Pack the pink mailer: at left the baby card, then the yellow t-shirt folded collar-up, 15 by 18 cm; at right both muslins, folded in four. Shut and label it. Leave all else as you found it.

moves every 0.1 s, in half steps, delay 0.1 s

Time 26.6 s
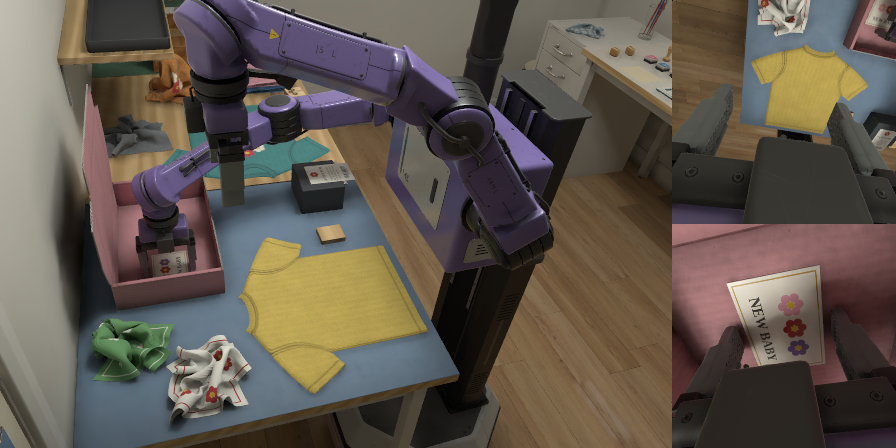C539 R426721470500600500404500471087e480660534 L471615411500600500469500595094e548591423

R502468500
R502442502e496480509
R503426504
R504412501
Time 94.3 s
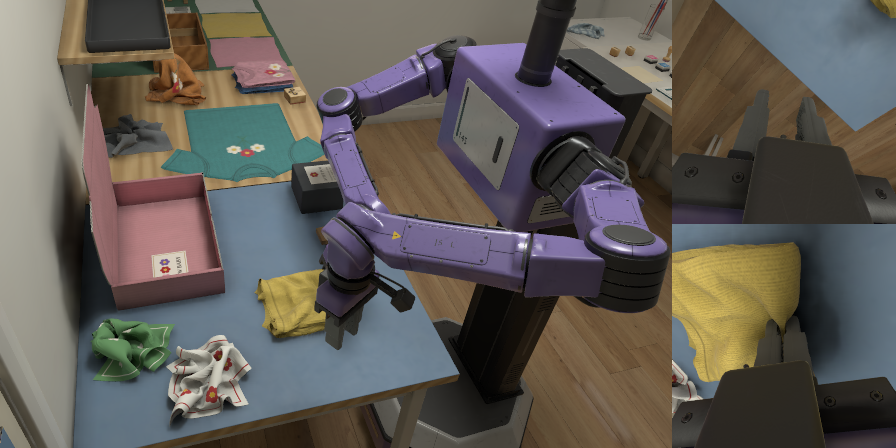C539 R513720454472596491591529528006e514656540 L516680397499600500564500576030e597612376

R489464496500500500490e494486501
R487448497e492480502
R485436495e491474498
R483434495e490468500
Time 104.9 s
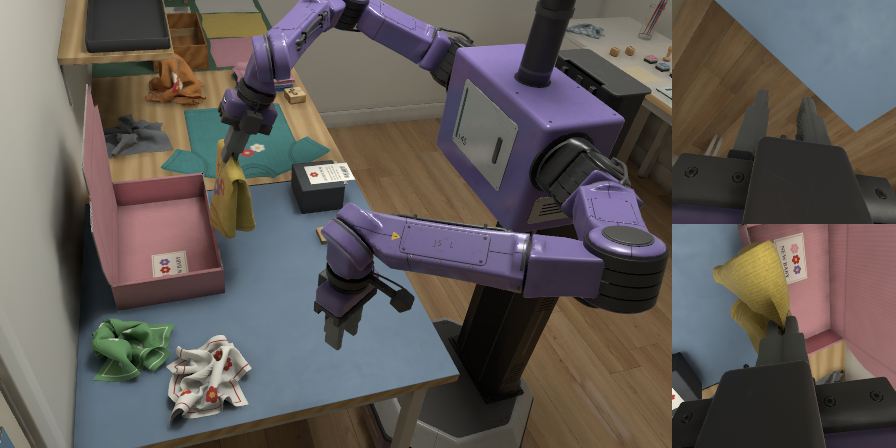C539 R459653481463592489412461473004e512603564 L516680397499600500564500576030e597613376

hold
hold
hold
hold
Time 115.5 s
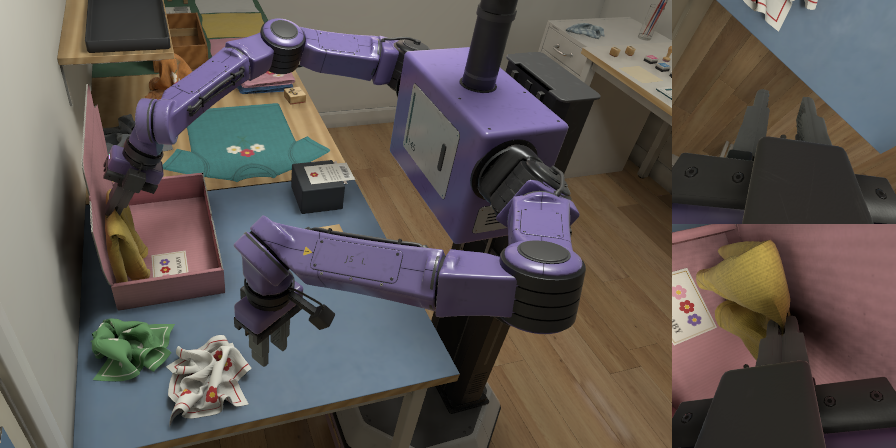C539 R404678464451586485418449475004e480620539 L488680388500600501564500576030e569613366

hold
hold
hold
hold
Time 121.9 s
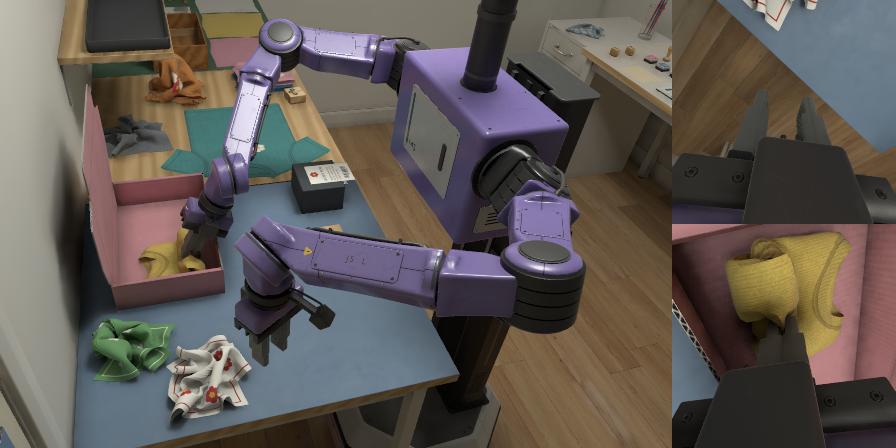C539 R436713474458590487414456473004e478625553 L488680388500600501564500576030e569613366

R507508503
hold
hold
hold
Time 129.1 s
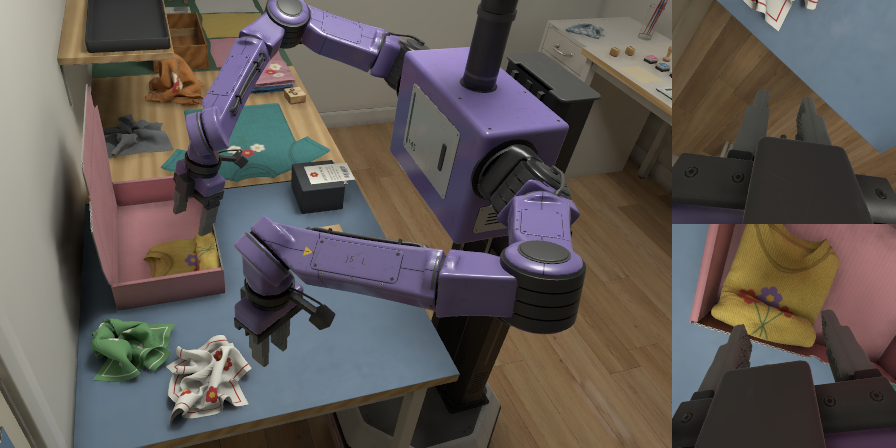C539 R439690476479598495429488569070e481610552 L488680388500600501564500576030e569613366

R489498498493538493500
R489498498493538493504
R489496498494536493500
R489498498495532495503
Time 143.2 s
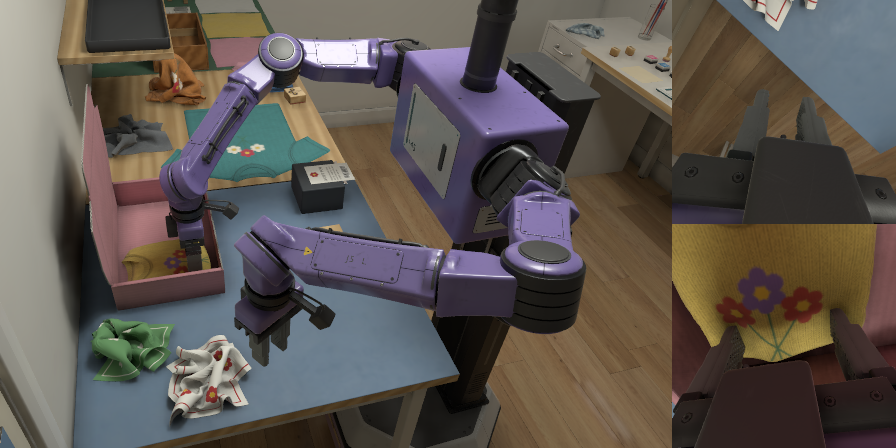C539 R439718475500600500471500596085e479627539 L488680388500600501564500576030e569613366

R511502504e498502511
R511502506
R511502506500500498500
hold
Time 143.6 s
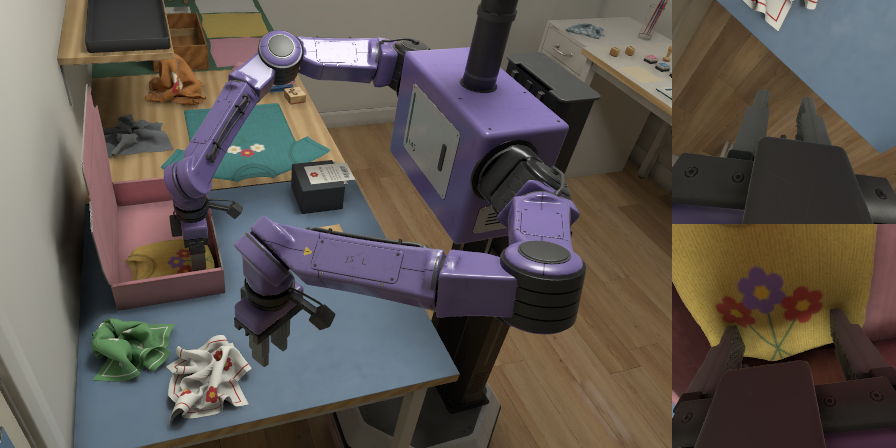C539 R441718475500600500471500596085e479626541 L488680388500600501564500576030e569613366

hold
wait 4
R500500500
R500494500
R500484500
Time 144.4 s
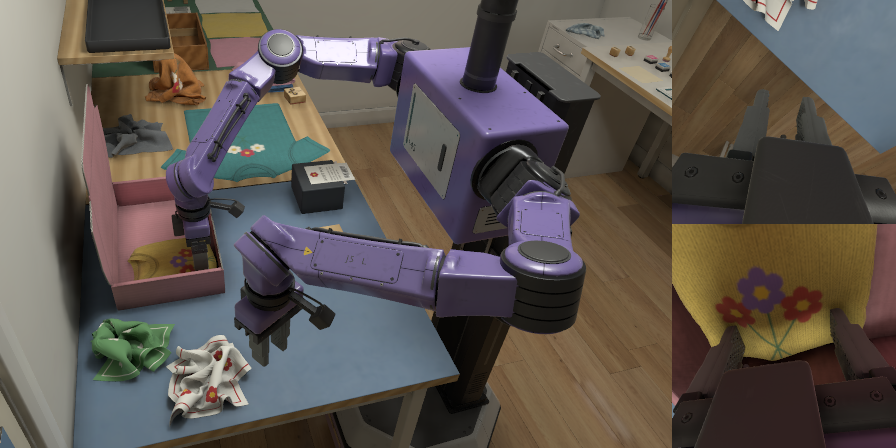C539 R442718476500600500471500596085e479626542 L488680388500600501564500576030e569613366

R498472500
R498460498
R496452499
R496448499500500500493
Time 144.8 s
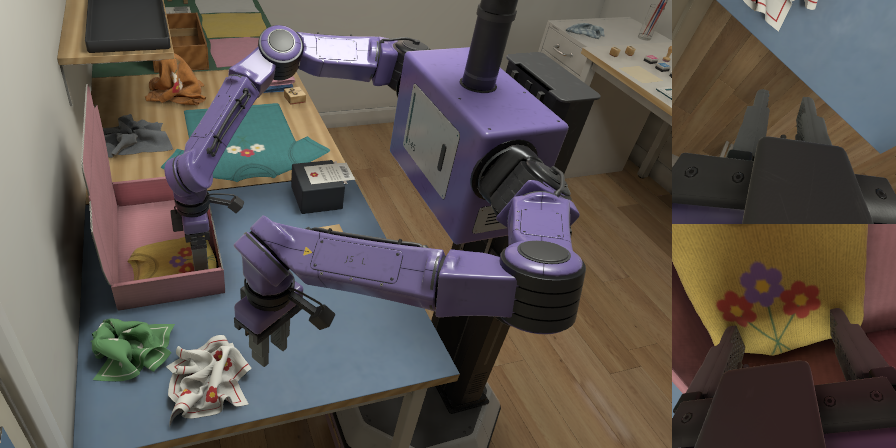C539 R441712476500600500471500596085e479622542 L488680388500600501564500576030e569613366

R491444498502500498500
R491440496503500493488e504484497
R489436494502500489500e502490489
R488436492503500487494e505492483
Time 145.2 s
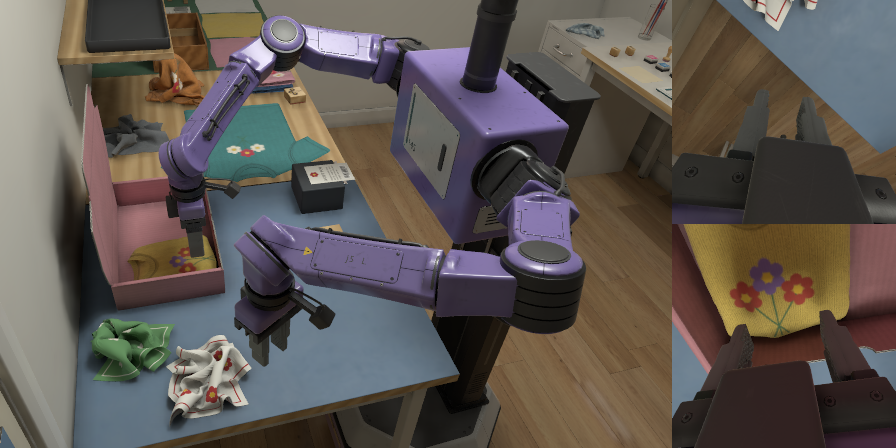C539 R440702475502600501471500596066e480619542 L488680388500600501564500576030e569613366

R489446494504500489500e504494479
R491458496504500491500
R495476497
hold
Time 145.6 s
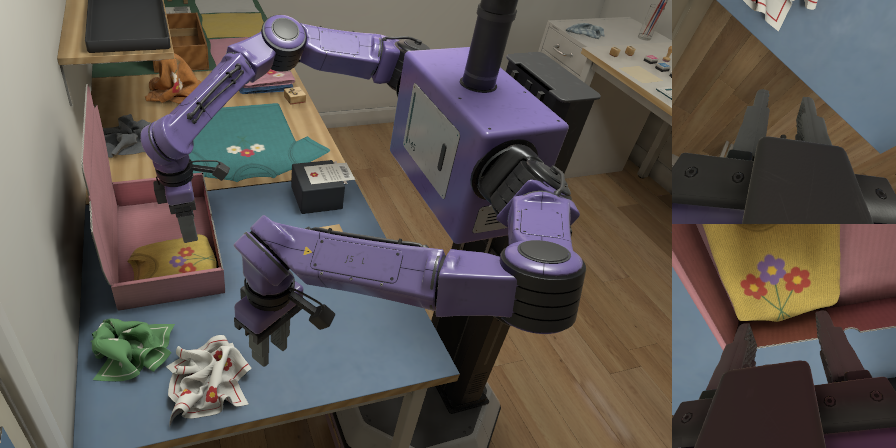C539 R438693474509600503471500596060e480618539 L488680388500600501564500576030e569613366

R500498500
hold
hold
hold
R494508499498500502503
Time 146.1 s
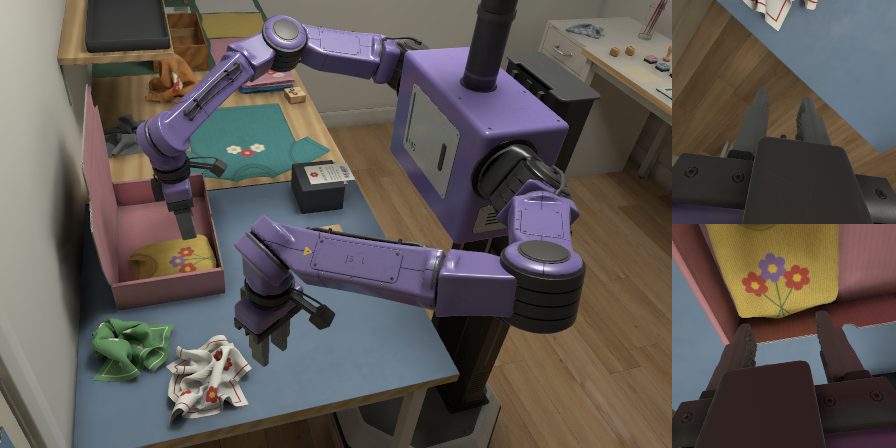C539 R438692474510599503471500596060e480618538 L488680388500600501564500576030e569613366

R487518497497500507509
R476534495495500513500
R470544492494500520506
R463556491493500524500
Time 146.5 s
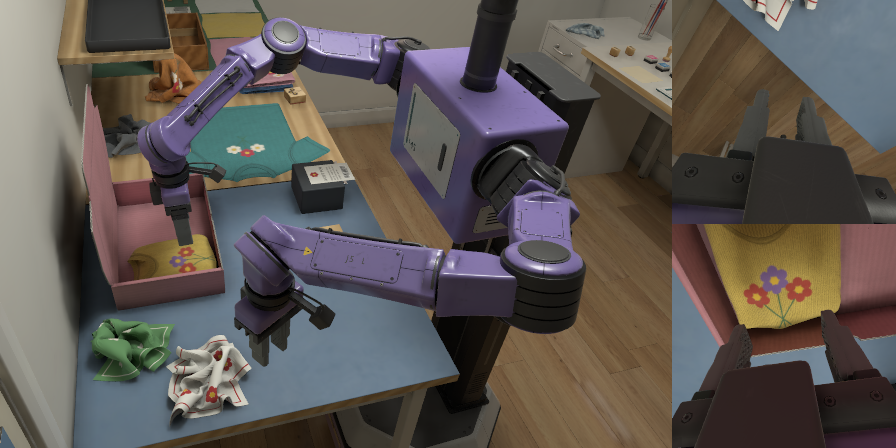C539 R434697473503600501471500596075e480620538 L488680388500600501564500576030e569613366

R463560489493500524505
R465560489492500522500
R469556490494500520500e499528496
R478546492e501526496
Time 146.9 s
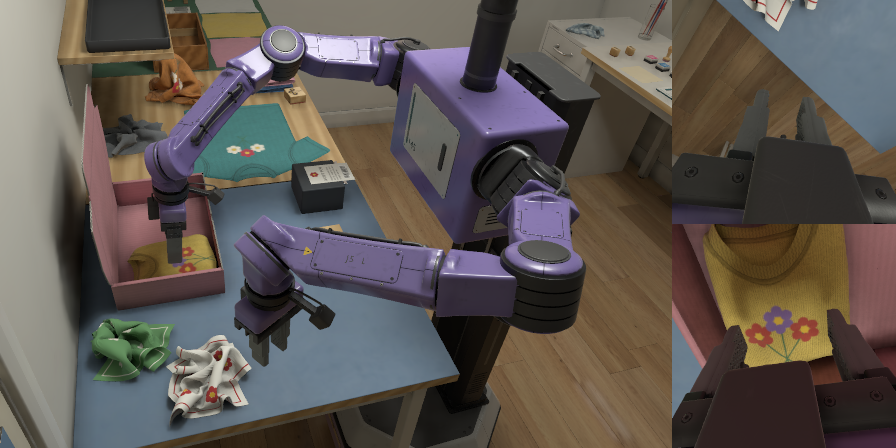C539 R428708471489599497471500596080e480624537 L488680388500600501564500576030e569613366

R487538497498500509500e499524494
R493530497
R498528498
R498524498
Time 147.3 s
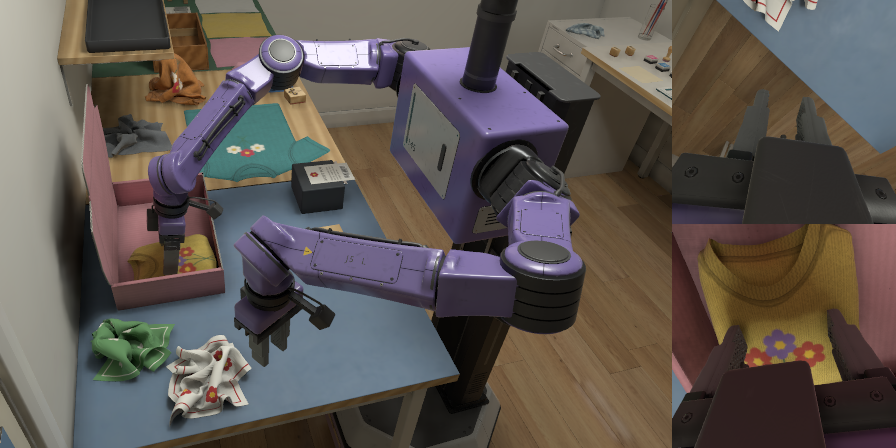C539 R426714471486599496471500596080e480628536 L488680388500600501564500576030e569613366

R498522500
R498518500
R500512500
hold
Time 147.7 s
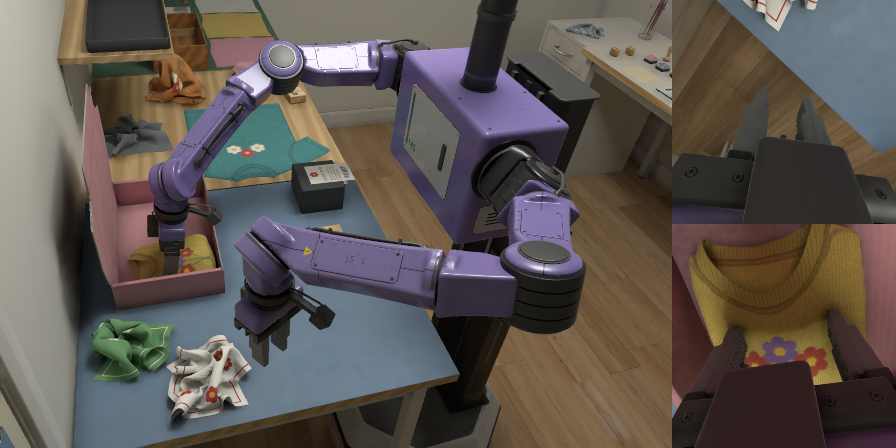C539 R426717471486599496471500596080e480630535 L488680388500600501564500576030e569613366

R500504500
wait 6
R496504501
R492504502
R488504500
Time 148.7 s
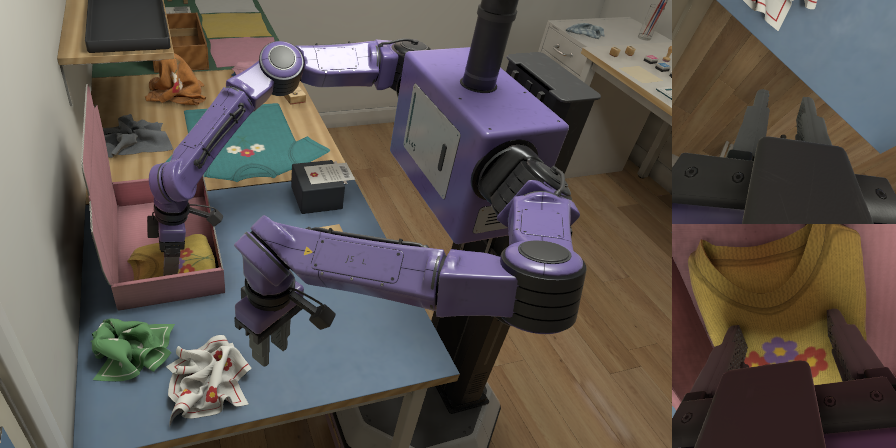C539 R425717471486599496471500596080e480630534 L488680388500600501564500576030e569613366

R488504500
R486504501
R486504501
R486502501
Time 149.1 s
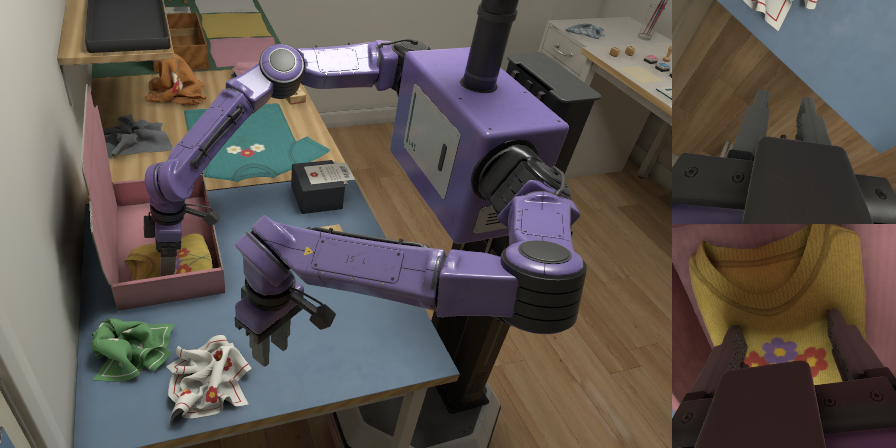C539 R424717471486599496471500596080e480632533 L488680388500600501564500576030e569613366

R488502500
hold
R496504501
hold
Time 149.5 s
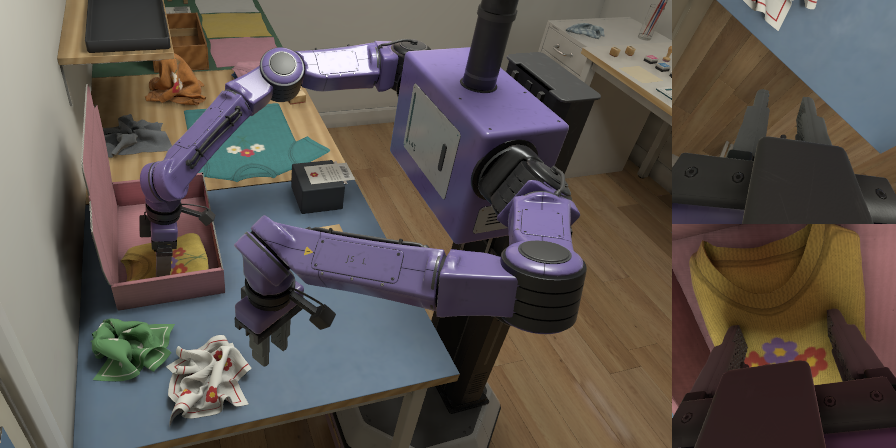C539 R422717471486599496471500596080e481632532 L488680388500600501564500576030e569613366

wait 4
R500494500
R500484500
R502470502
R505456503
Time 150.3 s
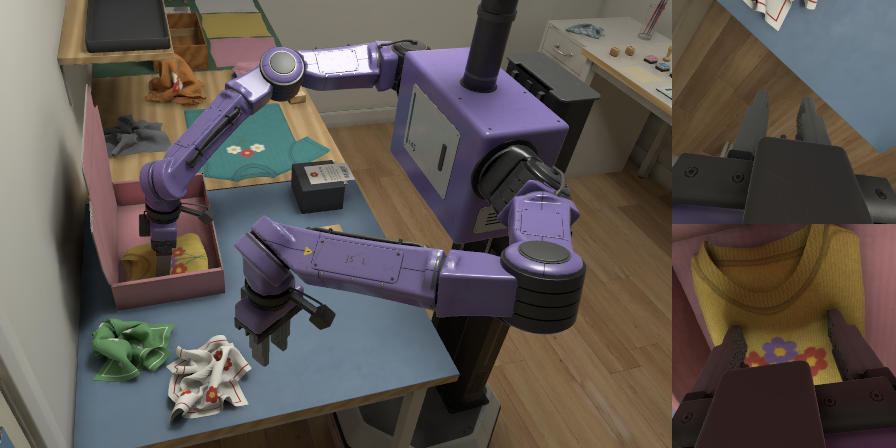C539 R422716471486599496471500596080e480631533 L488680388500600501564500576030e569613366

R507448503e496470521
R511446504
R522446506502498498500
R530444508501496496504
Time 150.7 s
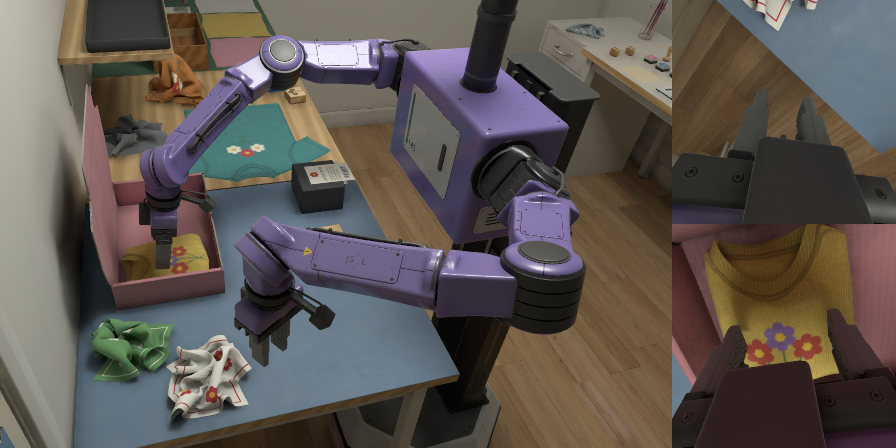C539 R423707471485599496471500596080e480624537 L488680388500600501564500576030e569613366

R545442511503496493500
R556440513502496491503
R566436515504494489500e504452540
R573436516504492489504
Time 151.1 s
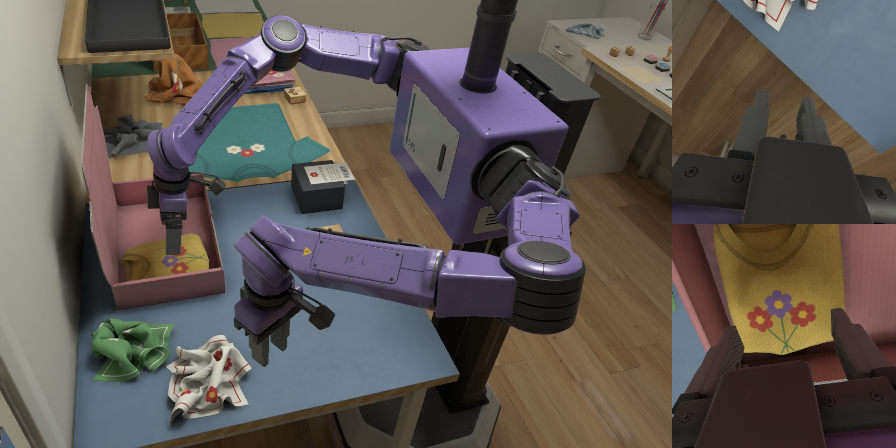C539 R431696473489599496468500595087e480615543 L488680388500600501564500576030e569613366

R575438515504492489500
R573442516504492489500
R566450515504494489500
R560456512504494489503
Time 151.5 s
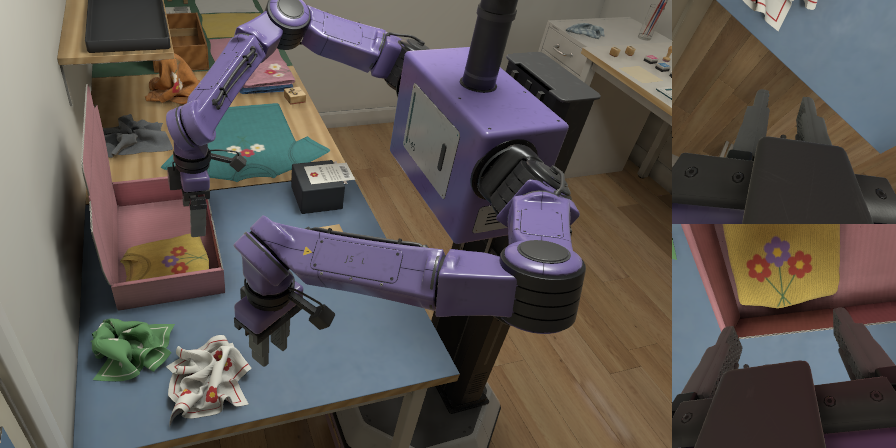C539 R444685476495600498464500593091e482606550 L488680388500600501564500576030e569613366

R545468509504496491500e507482515
R532478506503496493500
R517490503
hold
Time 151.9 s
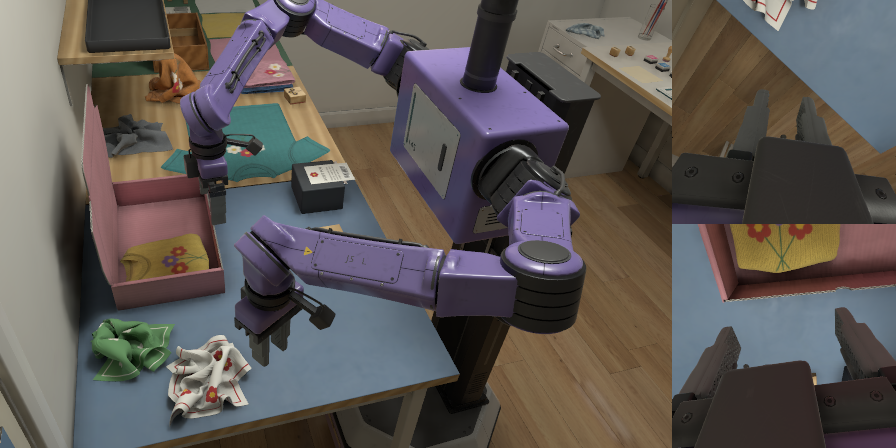C539 R452680477500600500461500592094e483604552 L488680388500600501564500576030e569613366

hold
hold
R501500496500498500500
R502500491500494500494 L498502500500502502500
R506502480498488502500 L496504501502506502500
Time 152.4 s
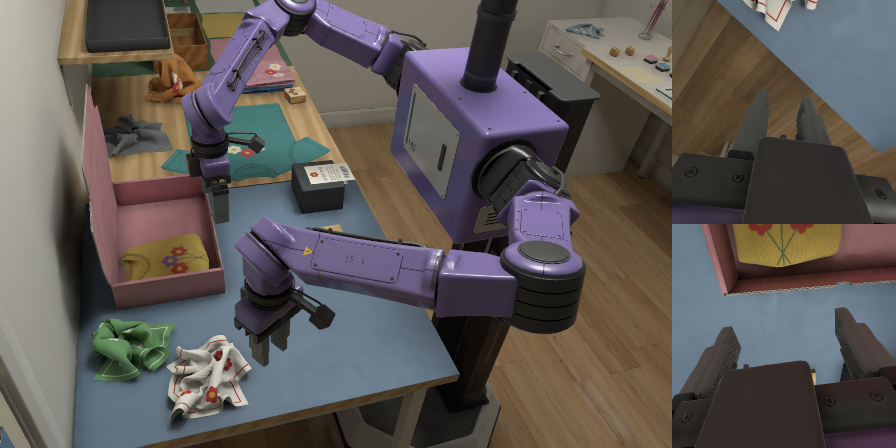C539 R453680477500600500460500592088e483604552 L488680388499600501565500576030e569613366

R509504472496482503494 L496508501503508504500
R512508461497474505500 L494510499505510503500
R515508454497470505492 L494510499505512503500
R518510447495464505500e494520469 L492512500505514505500
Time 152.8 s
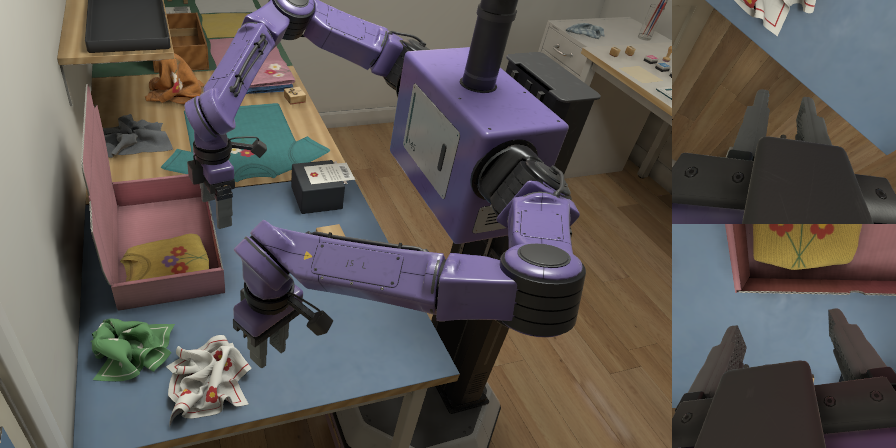C539 R454681470498600498447500585074e483605548 L487682388498600503569499572030e569614366

R519510443495462505493e494524469 L490514500505516505500
R520512439493458506500 L490516500505518505500
R520514437493458506492 L490518500505518505500
R519514435493456506500 L490520502505518505500
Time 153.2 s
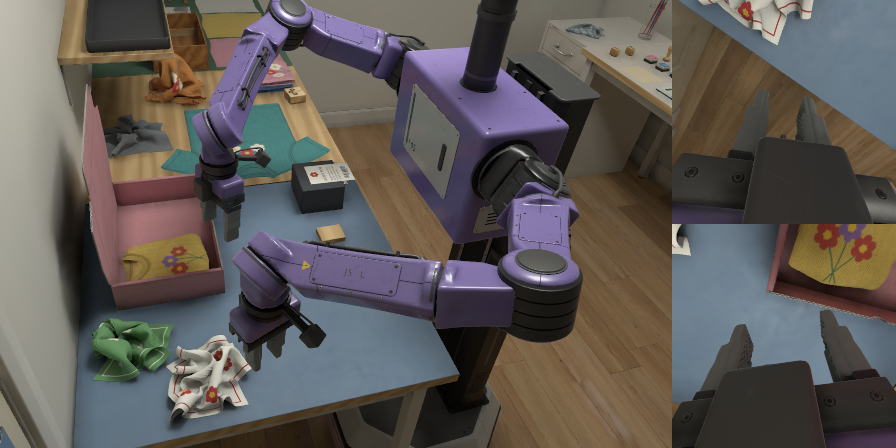C539 R458683460496600494428501569059e482609542 L485684388495600507576499565030e569616366

R521514434493456506494 L488518500505518505500
R520516439493456506500 L488520500505516505500
R519516443493458506495e499530467 L488520500505516505497
R516516448493462506500e500530469 L490520502505516505497
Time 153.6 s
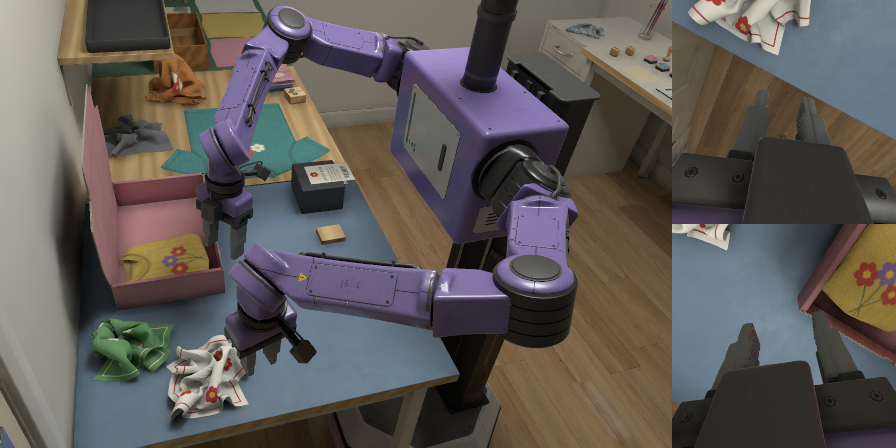C539 R461686448495599489412501547048e482613535 L483688388493599511583499556027e568618366

R516518450493464504495e500532471 L488520502505516503500
R512524451493464504500e501538473 L486524503505514503500
R510532451491460504495e500542471 L485530505505514503500
R506540450490458502500e503546467 L483536506505514503500
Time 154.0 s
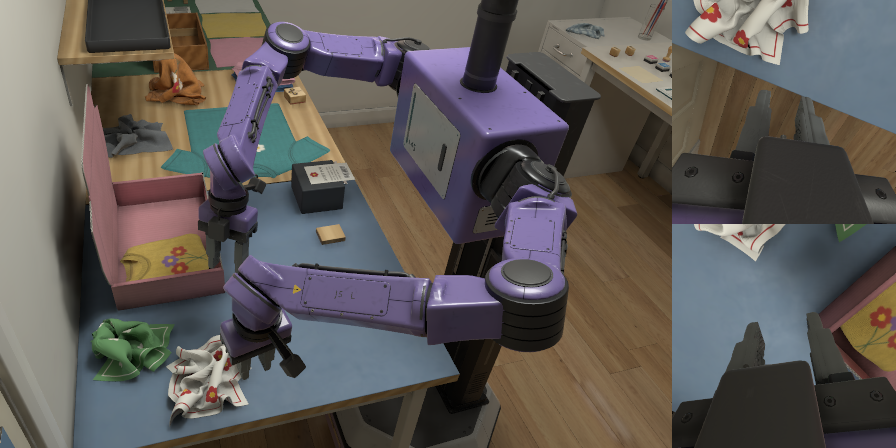C539 R464690439496599484403500525038e482620529 L481692389493599514588500548027e566621366

R504544448490458500495e507548464 L481540508505516503500
R503548446490458500500e510556459 L481542508504516501500
R501548447490458500496e512558461 L480542510504516501500
R500548451490460500500e518558458 L479542508502516502500
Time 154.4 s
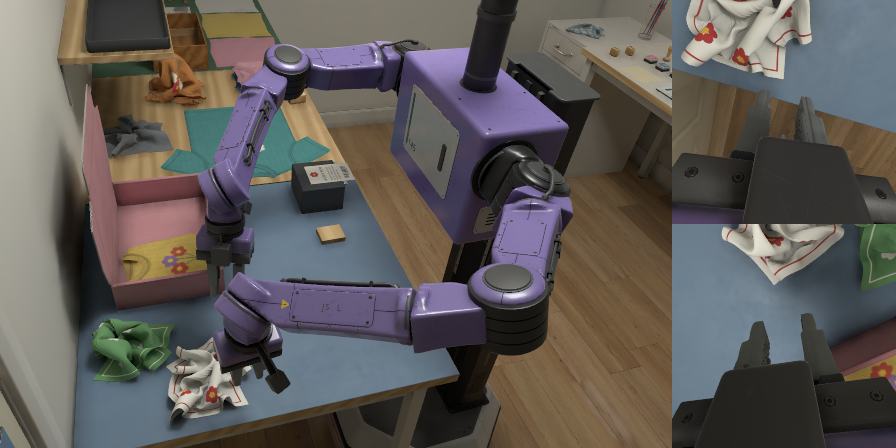C539 R464698430501597478400501499029e484629522 L478700390493598518592499539027e561624367

R499546455490462500500e520554459 L482540510503514504500e475524507
R500542461490466500500 L483536508502512502500e477522509
R501538465492472500497 L487532509502510502500
R499528474494480499500 L489522506502508502500
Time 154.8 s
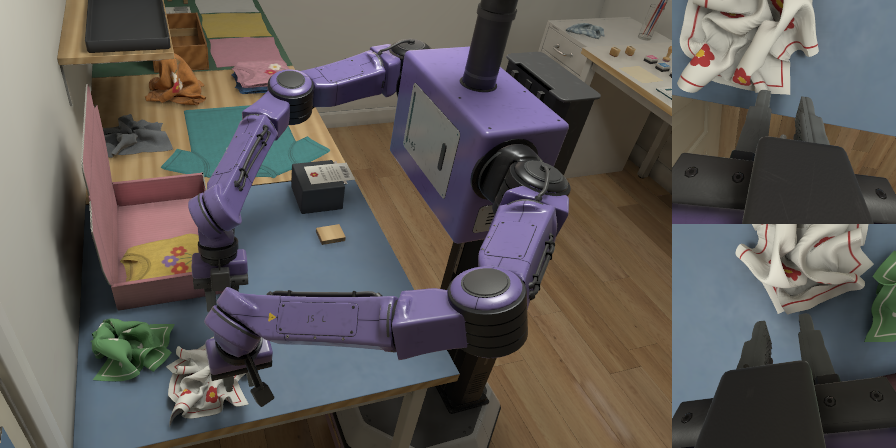C539 R464706422507596473403501477026e488638515 L474707392494598520595499531027e557628369

R499518484496486501500 L493514506
R498510492
hold
L500500500
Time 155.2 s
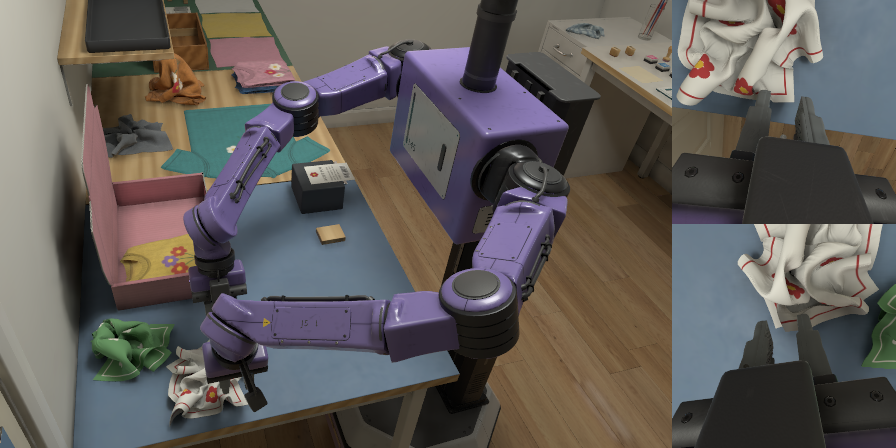C539 R464709420509596472404500471026e490641512 L473709392494598521596500529027e556629369

hold
hold
R509506502 L502504502
R517512503 L503510504
R526522505 L505518505
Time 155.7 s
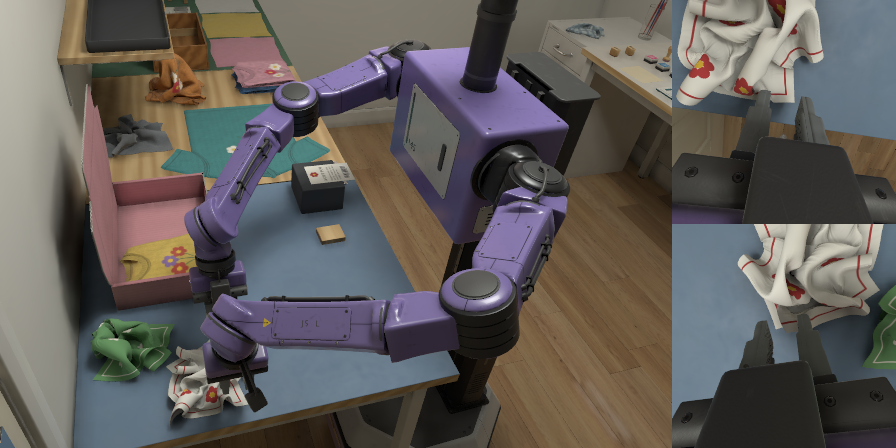C539 R465710420509596472404500471026e490641512 L474709392494598521596500530027e556629369

R529528504 L505524505
R525532503 L505526505
R516532501 L503526504
R506532501 L500526502
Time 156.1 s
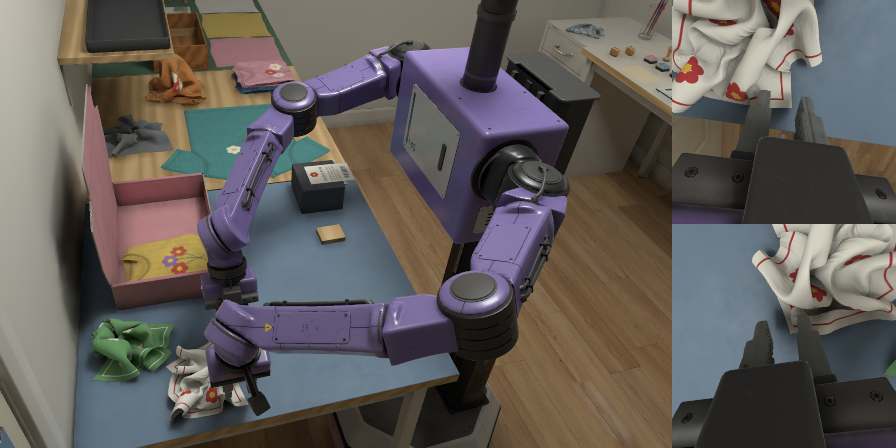C539 R469715421509596472404500471026e489642514 L474714393494598521596500530027e555630370

R500530498 L498524502
R496524499 L496520503
R493514497 L496516501
R487506497 L498514498
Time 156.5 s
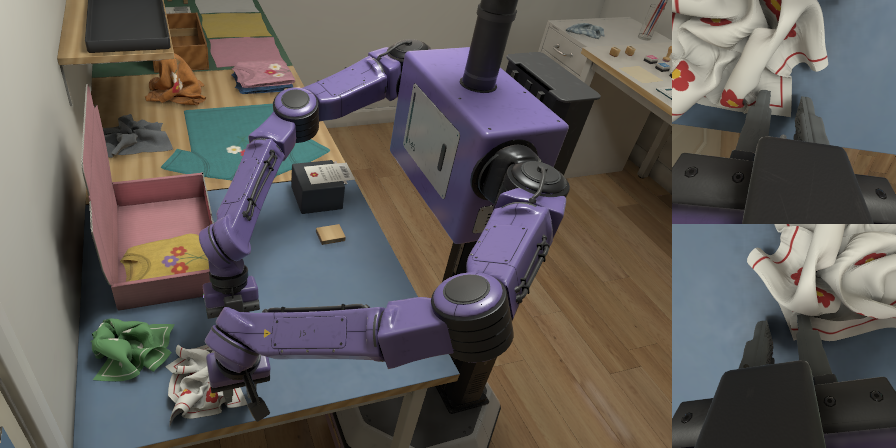C539 R469719420509596472404500471026e491645512 L474718394494598521596499529027e554632370

R483502495 L498510498
R480502494 L496508499
R480502494 L496506499
R485504495 L496508499
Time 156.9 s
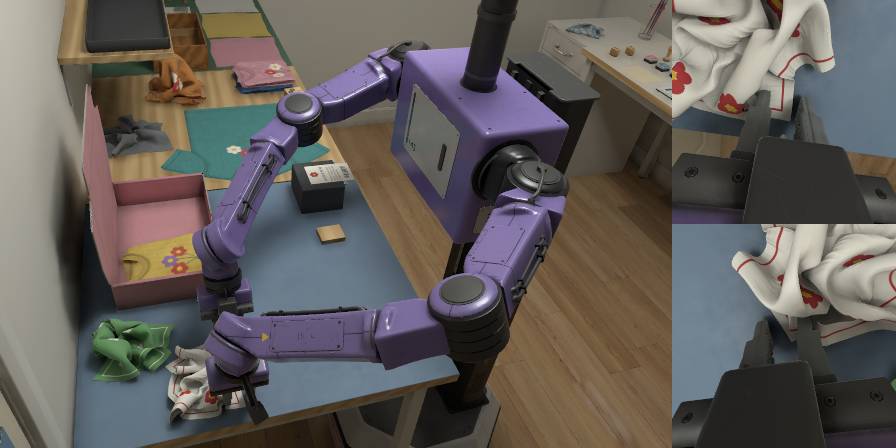C539 R466720419509596472404500471026e493646509 L473719393494598521596500529027e553633371

R491504498 L498510500
R496506499 L500510500
R500508500 L500510500
R500508500
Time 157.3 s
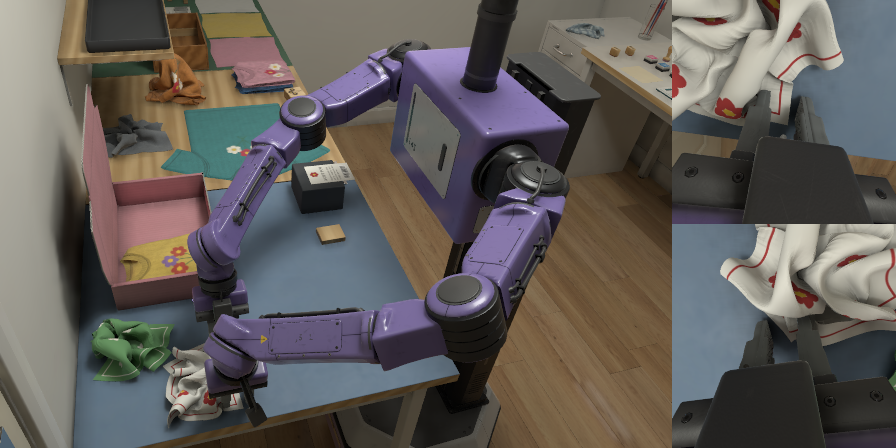C539 R465720419509596472404500471026e494646508 L473721393494598521596500530027e553633371

hold
hold
R500502498502500500497 L500508500496500503497
R499498496 L498508498493500507493
R501492494504500499500 L498508498492500512500
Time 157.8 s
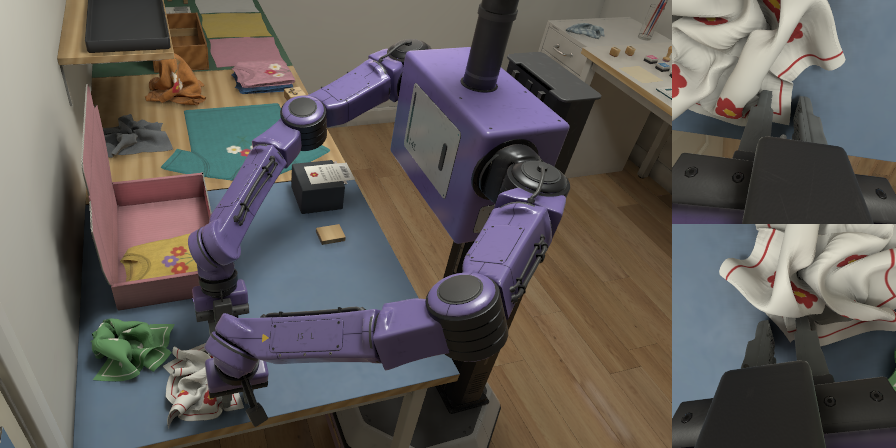C539 R464720419508596472404500471023e495646507 L473721393491598519596503530020e553633371

R500486492504500501500 L498506498495500513495
R500486490 L496506499497500513500
R497492486502500500496 L491506498497500513495
R495498485502500500500 L489508496497500513500
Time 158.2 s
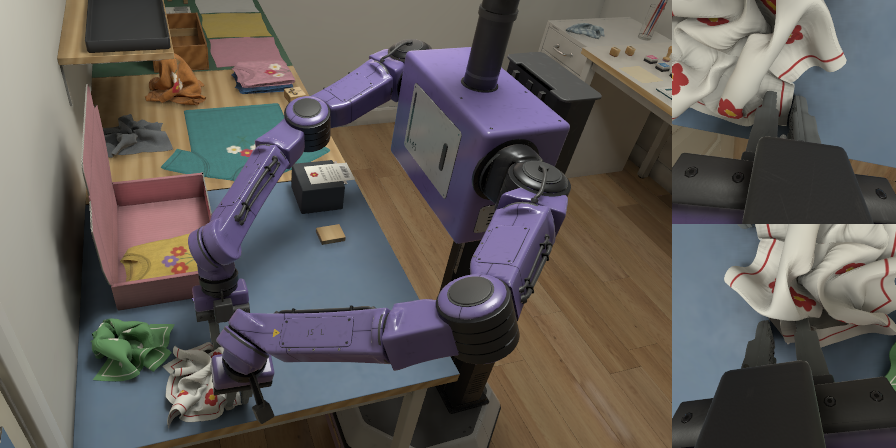C539 R465718417508596474404500471019e497645504 L473721393484597516595511529012e556632369

R494502483 L489508496497500513497
R495502487 L489508496497500513500
L489508498e511512496
R495504497 L489508498499500506500e507510496
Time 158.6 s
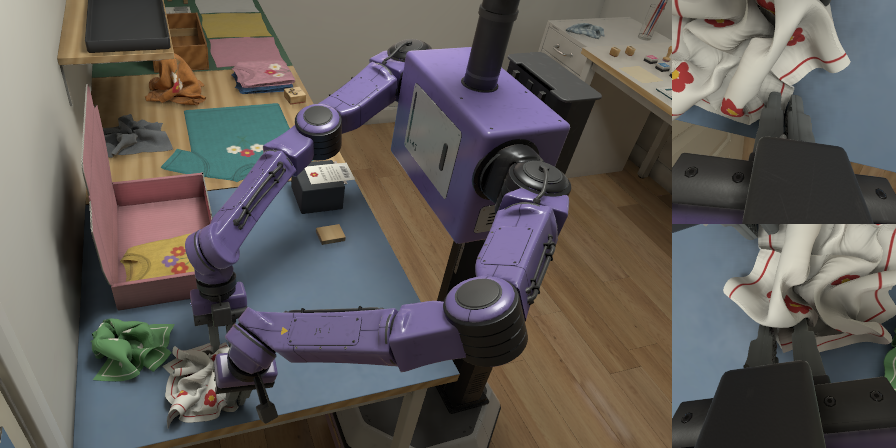C539 R465717415508596475404500471019e503646499 L472720393477596513594518529008e558632368

Re502502500
hold
hold
L496508499
